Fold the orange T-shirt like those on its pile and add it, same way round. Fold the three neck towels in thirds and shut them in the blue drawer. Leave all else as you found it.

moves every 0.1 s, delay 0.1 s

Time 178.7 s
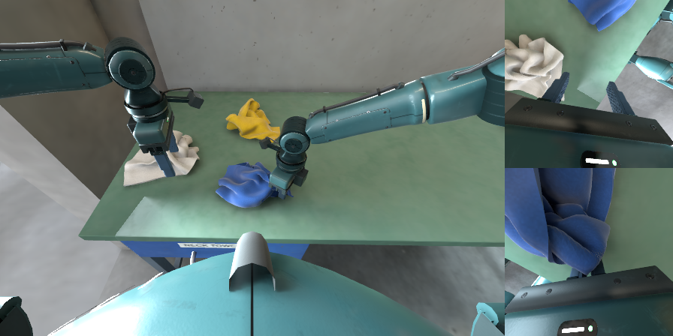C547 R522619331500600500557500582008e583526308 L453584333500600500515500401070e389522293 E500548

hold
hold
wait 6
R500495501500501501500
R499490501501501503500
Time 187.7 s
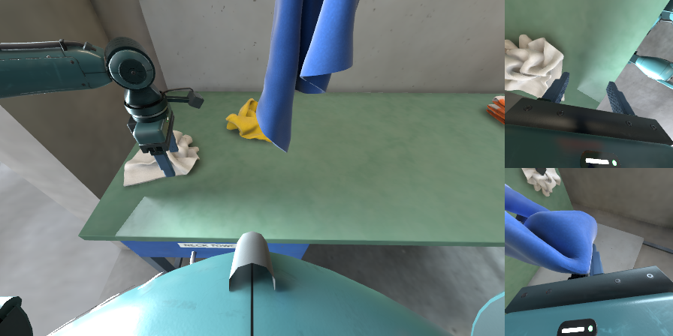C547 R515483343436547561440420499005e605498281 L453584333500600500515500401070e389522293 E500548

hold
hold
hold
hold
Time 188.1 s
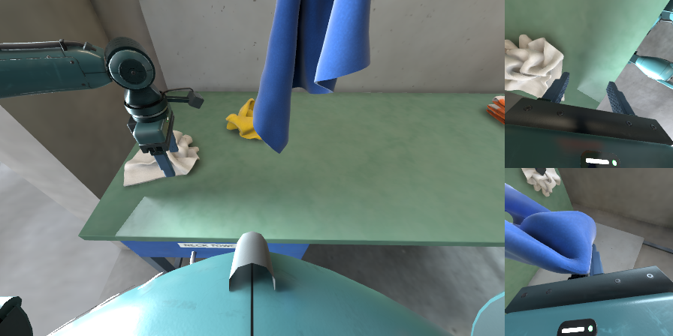C547 R515483343436547561440420499005e605498281 L453584333500600500515500401070e389522293 E500548

hold
E500491
E500468
E500437
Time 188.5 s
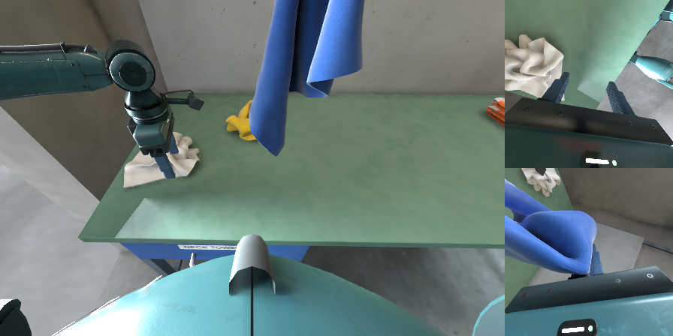C546 R515483343436547561440420499005e605499281 L453584332500600500515500401070e389522293 E500547

E500413
E500406
E500422
E500452
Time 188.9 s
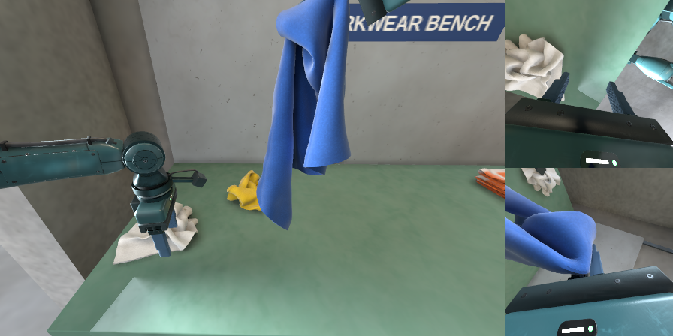C526 R515490340436547561440420499005e605506278 L453591329500600500514500401070e389529290 E500527

hold
hold
hold
hold
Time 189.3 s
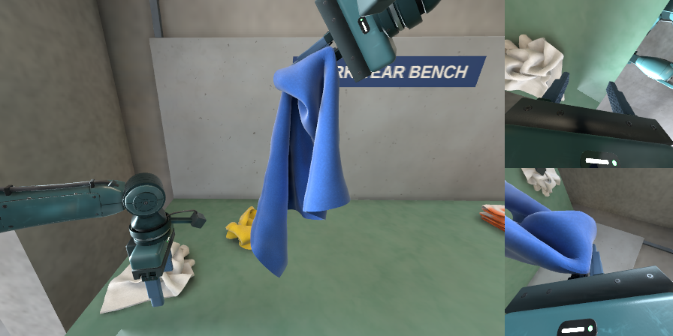C519 R515493339436547561440420499005e605509277 L453594329500600500514500401070e389532289 E500520

hold
hold
hold
hold
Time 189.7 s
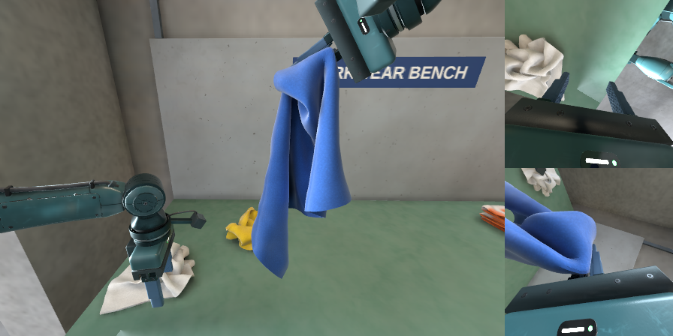C519 R515493339436547561440420499005e605509277 L453594329500600500514500401070e389532289 E500520

hold
hold
hold
hold
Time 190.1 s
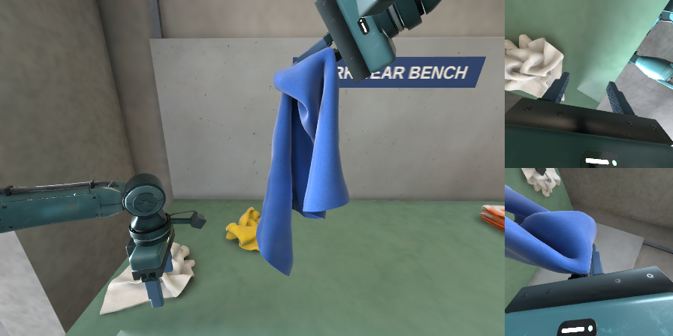C519 R515493339436547561440420499005e605509277 L453594329500600500514500401070e389532289 E500520

hold
hold
hold
hold
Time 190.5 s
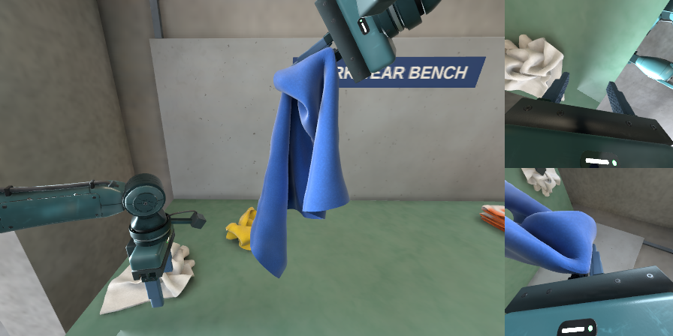C519 R515493339436547561440420499005e605509277 L453594329500600500514500401070e389532289 E500520

hold
hold
hold
hold
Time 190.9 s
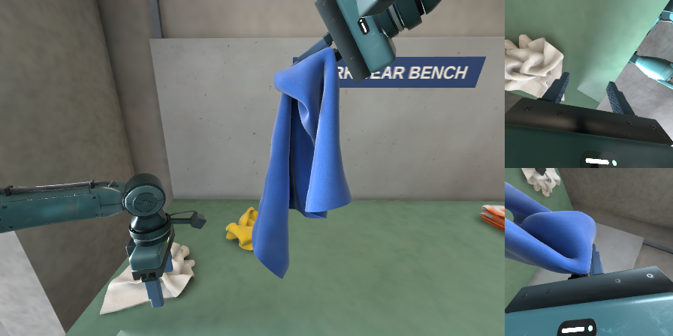C519 R515493339436547561440420499005e605509277 L453594329500600500514500401070e389532289 E500520

hold
hold
hold
hold
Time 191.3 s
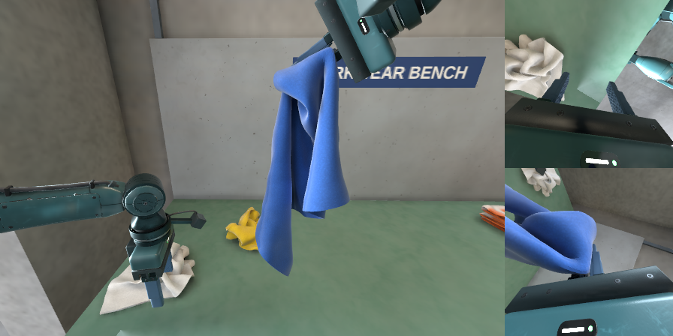C519 R515493339436547561440420499005e605509277 L453594329500600500514500401070e389532289 E500520

hold
hold
hold
hold
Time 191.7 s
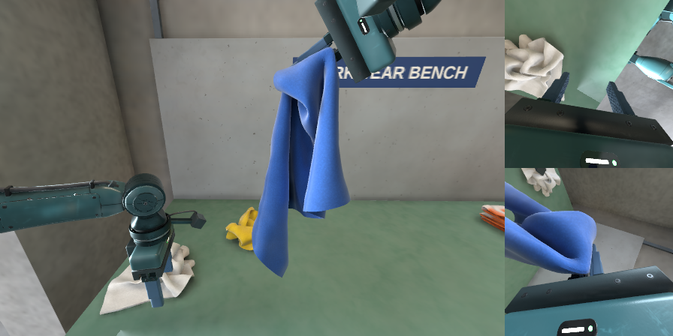C519 R515493339436547561440420499005e605509277 L453594329500600500514500401070e389532289 E500520

hold
hold
hold
hold
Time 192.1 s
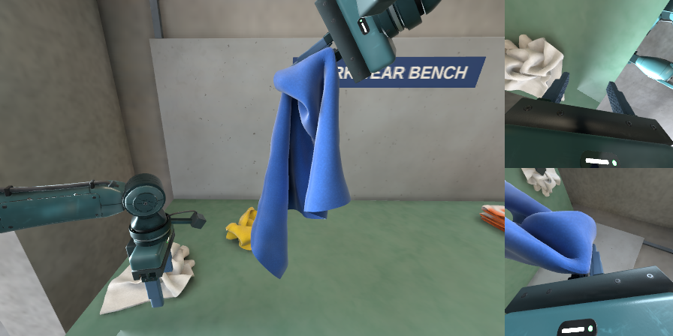C519 R515493339436547561440420499005e605509277 L453594329500600500514500401070e389532289 E500520

hold
hold
B500499500
B500496500
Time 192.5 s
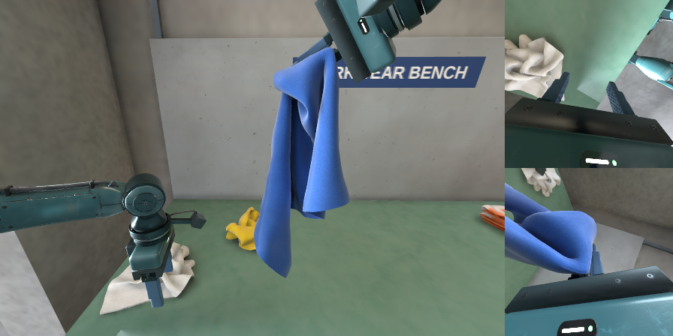C519 R515493339436547561440420499005e605509277 L453594329500600500514500401070e389532289 E500520

B500493500
B500490500
B500487500
B500485500
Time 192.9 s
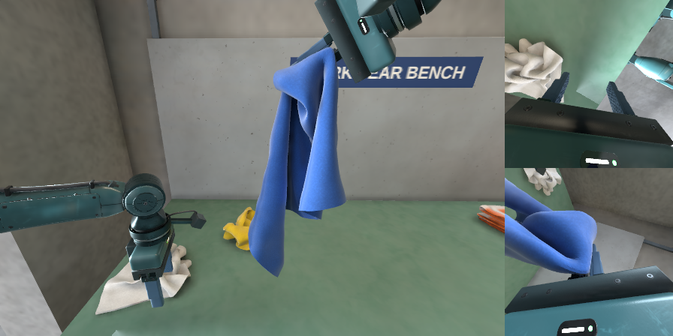C519 R515493339436547561440420499005e606509277 L453594329500600500514500401070e390532289 E500520

B500482499
B500479499
B500476500
B501474500
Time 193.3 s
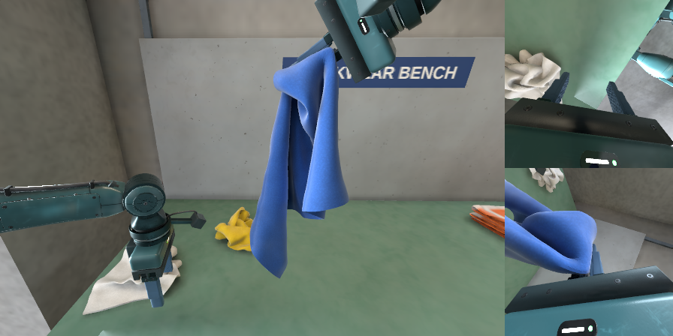C519 R515493339436547561440420499005e604509277 L453594329500600500514500401070e388532289 E500520

B501472500
B500471499
B500469499
B500467500
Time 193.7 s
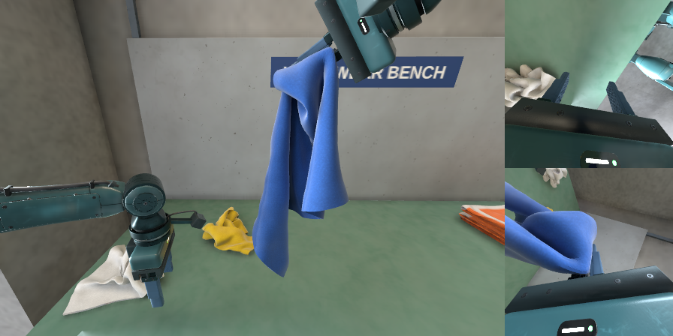C519 R515493339436547561440420499005e605509277 L453594329500600500514500401070e389532289 E500520

B500465500
L500500500 B500463499
B500462499
B500462500
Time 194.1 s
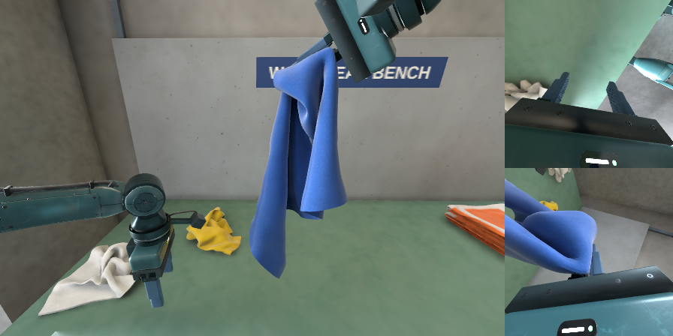C519 R515493339436547561440420499005e603509277 L453594329500600500514500401070e387532289 E500520

B501462500
B501461499
B500460499
B500460499
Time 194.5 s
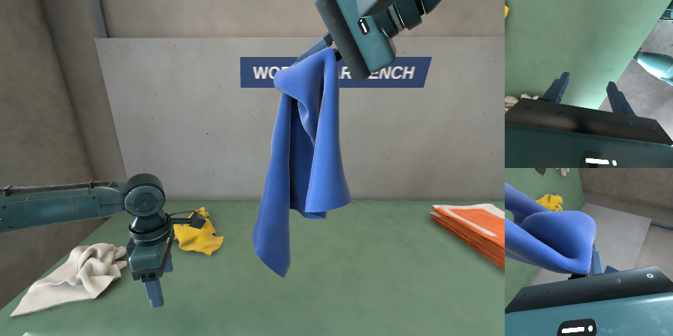C519 R515493339436547561440420499005e603509277 L453594329500600500514500401070e387532289 E500520

B500461500
B500461500
B500462499
B501463499
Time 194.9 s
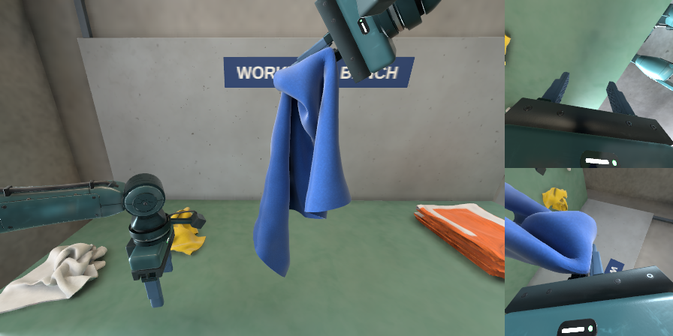C519 R515493339436547561440420499005e603509277 L453594329500600500514500401070e387532289 E500520

B501464500
B500465500
B500467499
B500468499
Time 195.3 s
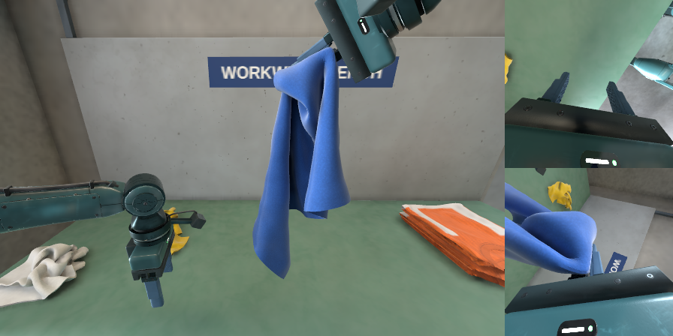C519 R515493339436547561440420499005e605509277 L453594329500600500514500401070e389532289 E500520

B500470500
B500473500
B500475499
B500477499
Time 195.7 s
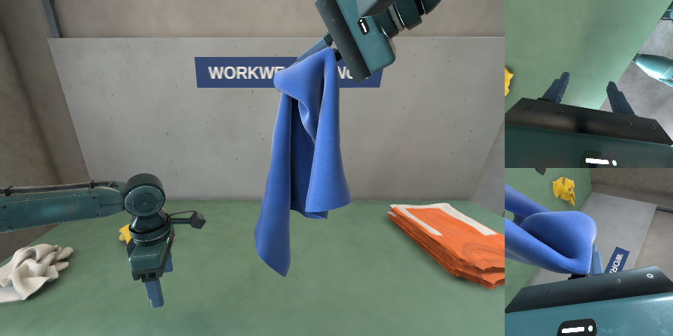C519 R515493339436547561440420499005e605509277 L453594329500600500514500401070e389532289 E500520

B501479500
B501482500
B500485500
B500488500
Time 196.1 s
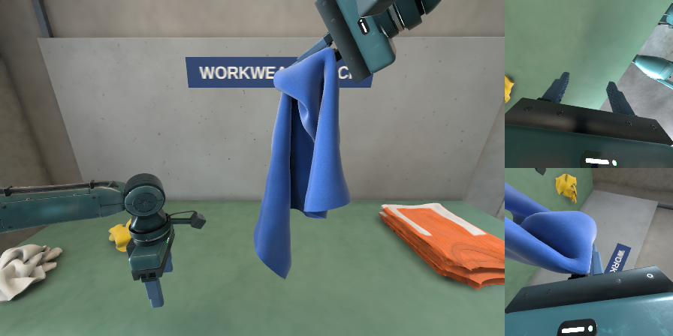C519 R515493339436547561440420499005e604509277 L453594329500600500514500401070e388532289 E500520

B500490500
B500493500
hold
hold
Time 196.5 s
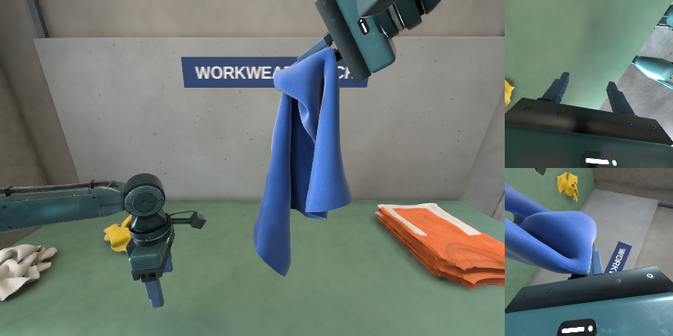C519 R515493339436547561440420499005e605509277 L453594329499600500514500401070e389532289 E500520

hold
hold
hold
hold
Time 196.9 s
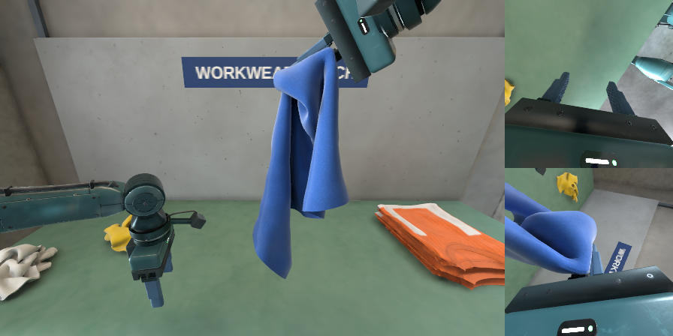C519 R515493339436547561440420499005e605509277 L453594329500600500514500401070e389532289 E500520

hold
hold
R500498500 L500498499501499498500
R499496500 L500497497501499496500
